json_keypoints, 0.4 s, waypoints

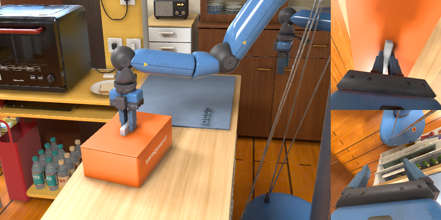R 145 -218 121, 0 0 -100, 0 100 0, 94. L 487 546 128, 0 0 -100, -100 -7 0, 18. Base. Camera -122 1528 707, 40 -82 -42, -90 -42 -3
{"right": {"points": [144.6, -217.2, 240.9, 144.7, -274.7, 121.1, 144.7, -160.7, 120.6]}, "left": {"points": [486.7, 546.9, 248.1, 467.9, 545.2, 128.1, 505.5, 547.6, 128.1]}, "base": [0.0, 0.0, 0.000]}

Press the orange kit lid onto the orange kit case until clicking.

{"right": {"points": [145.1, -216.9, 240.8, 145.1, -274.5, 121.1, 145.1, -160.5, 120.6]}, "left": {"points": [487.3, 546.4, 240.8, 472.5, 544.5, 120.8, 501.5, 546.4, 120.8]}, "base": [-0.1, 0.1, 0.000]}
